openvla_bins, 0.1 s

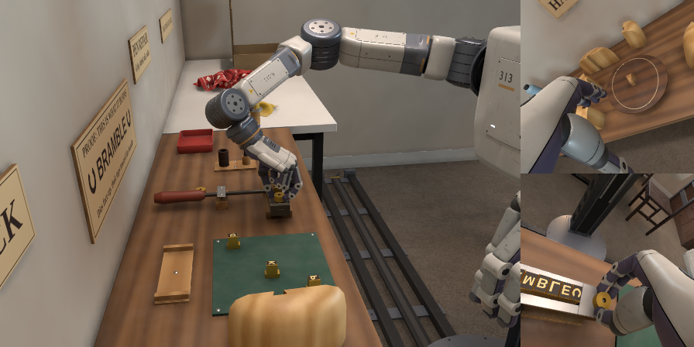R 42 44 1028, 3 90 43, 98 6 -18, 17, tips 14 30 124, 24 62 125, 6 62 124, -10 42 56, -22 41 51. L 250 96 416, 3 91 42, 96 -15 25, 96, tips 15 12 123, 21 -106 124, 4 -106 125, -13 -107 122, -28 -104 102. Base. Camera 539, -3 -91 -42

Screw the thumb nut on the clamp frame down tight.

128 128 128 130 169 147 6 128 126 129 128 128 128 128 129 129 128 128 128 128 128 128 128 128 128 128 128 128 255 128 128 128 128 128 128 128 128 128 128 128 128 128 128 128 128 128 128
